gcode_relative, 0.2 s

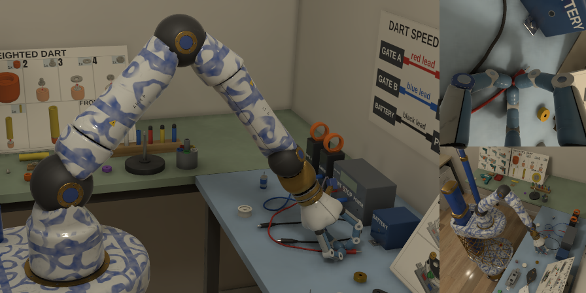R 623 -126 7, 50 -24 -83, -1 -96 27, 7, tips 0 -11 133, 10 6 133, -10 6 133. Base. Camera -169 -1089 722, 42 83 -37, 90 -44 3

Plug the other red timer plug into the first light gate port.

G91 G1 X0.0 Y0.0 Z0.0 A0.0 B0.0 C0.0 S0.0
M100 (thumb) 0.0 1.4 -2.7
M100 (index) -4.7 -3.2 -3.5
M100 (middle) 2.9 -1.8 -3.6
